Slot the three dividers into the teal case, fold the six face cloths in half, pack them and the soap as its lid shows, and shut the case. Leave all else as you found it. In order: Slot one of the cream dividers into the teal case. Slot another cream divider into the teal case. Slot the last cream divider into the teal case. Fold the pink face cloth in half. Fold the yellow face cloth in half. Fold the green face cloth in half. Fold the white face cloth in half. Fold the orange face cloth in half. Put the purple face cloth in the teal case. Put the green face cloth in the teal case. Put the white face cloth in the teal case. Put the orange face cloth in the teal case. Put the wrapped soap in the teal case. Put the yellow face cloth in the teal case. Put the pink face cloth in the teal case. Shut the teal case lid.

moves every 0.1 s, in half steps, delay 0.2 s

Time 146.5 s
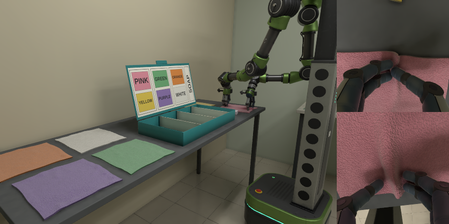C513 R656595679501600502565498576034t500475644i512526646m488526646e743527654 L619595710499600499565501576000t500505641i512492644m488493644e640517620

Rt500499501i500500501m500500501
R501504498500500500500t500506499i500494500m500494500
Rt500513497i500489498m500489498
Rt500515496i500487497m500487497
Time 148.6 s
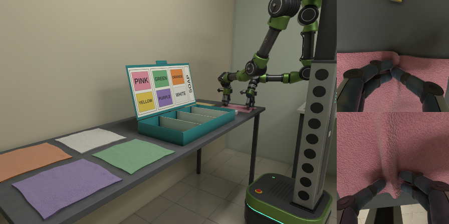C513 R656595679501600501565498576012t500486642i512516645m488516645e743527654 L619595710499600499565502576000t500505641i512492644m488493644e640517620

Rt500506498i500492498m500492498
Rt500502501i500496500m500496500
Rt500500501i500498500m500498500
Rt500502501i500497500m500497500
Ri500496499
Rt500505498i500494498m500494498
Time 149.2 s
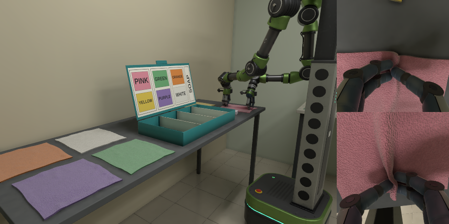C513 R656595679501600501565498576000t500493641i512510644m488510644e743527654 L619595710499600499565502576000t500505641i512492644m488493644e640517620

Rt500515492i500486494m500486494
Rt500520488i500481491m500481491
Rt500520488
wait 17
R501496498 L501494498
R501490498 L501490498
R501482498 L501482498
R499474498 L499476498i500519491
R501470498 L499470498
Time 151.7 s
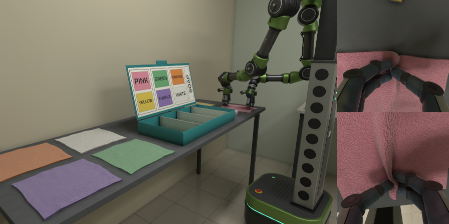C513 R656595679501600501565498576000t500494641i512508644m488508644e744527653 L620594710499600499565502576000t500505641i512492644m488493644e640517619

R501468498 L499470498
R502462499 L502464499t500480488m500518491
R502458499 L502460499
R502452501 L502452501
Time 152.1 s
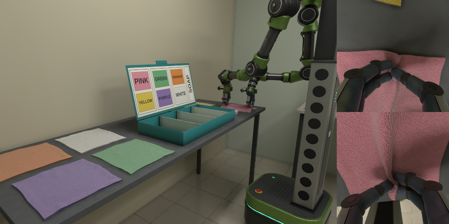C513 R656590679501600501565498576000t500494641i512508644m488508644e744526653 L619589710499600499565501576000t500505641i512492645m488493644e640518618

R502448501 L505450503
R506444505 L506446505
R508444506 L508446506
R509446510 L509444510
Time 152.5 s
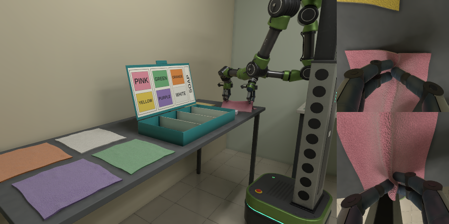C513 R656581679501600501565498576000t500494641i512508644m488508644e744526653 L620582711499600499565501576000t500505641i512492645m488493644e641518618

R509448510 L510446512
R510448512 L510446514
R512448513 L512448513
R515448514 L512446513
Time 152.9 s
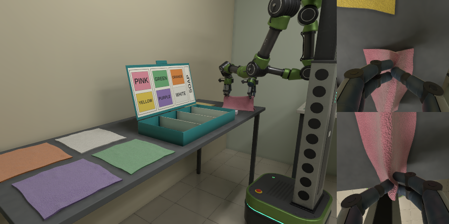C513 R658572681501600501565498576000t500494641i512508644m488508644e744526653 L621572713499600499565501576000t500505641i512492645m488493644e641518619

R514450513 L514448513
R512458511 L512456511
R509468508 L509468508
R506482505 L506482505
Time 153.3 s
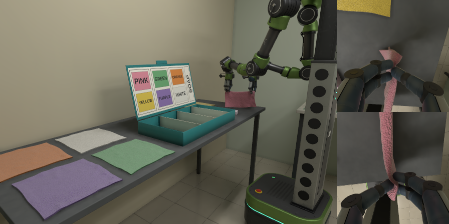C513 R660563683501600501565498576000t500494641i512508644m488508644e743527653 L623563715499600499565501576000t500505641i512492645m488493644e641517621

L502490501
hold
L499498498
hold
